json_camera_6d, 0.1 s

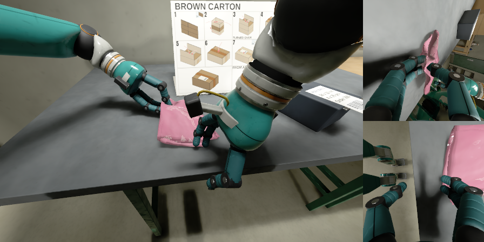R 50 75 250, -28 71 64, -11 -69 72, 70, tips 0 -44 145, 12 43 146, -12 43 147. L -46 -43 363, 76 60 26, 60 -50 -62, 0, tips 0 11 144, 12 -2 147, -12 -1 145. Base. Head -7 40. Camera 237, 0 -76 -65
{"right": {"position": [0.050, 0.075, 0.250], "rotation": [-0.953, -0.134, -0.270, -0.106, -0.691, 0.715], "gripper": 0.070, "thumb": [0.000, -0.044, 0.145], "index": [0.012, 0.043, 0.146], "middle": [-0.012, 0.043, 0.147]}, "left": {"position": [-0.046, -0.043, 0.363], "rotation": [0.242, -0.628, 0.740, 0.605, -0.499, -0.621], "gripper": 0.000, "thumb": [0.000, 0.011, 0.144], "index": [0.012, -0.002, 0.147], "middle": [-0.012, -0.001, 0.145]}, "base": [0.000, 0.000, 0.000], "head": [-0.124, 0.705]}

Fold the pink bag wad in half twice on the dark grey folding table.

{"right": {"position": [0.050, 0.077, 0.250], "rotation": [-0.954, -0.137, -0.268, -0.105, -0.684, 0.722], "gripper": 0.069, "thumb": [0.000, -0.044, 0.145], "index": [0.012, 0.042, 0.146], "middle": [-0.012, 0.042, 0.147]}, "left": {"position": [-0.046, -0.044, 0.363], "rotation": [0.241, -0.627, 0.741, 0.609, -0.497, -0.618], "gripper": 0.001, "thumb": [0.000, -0.011, 0.131], "index": [0.012, 0.019, 0.135], "middle": [-0.012, 0.015, 0.136]}, "base": [0.000, 0.000, 0.000], "head": [-0.122, 0.703]}
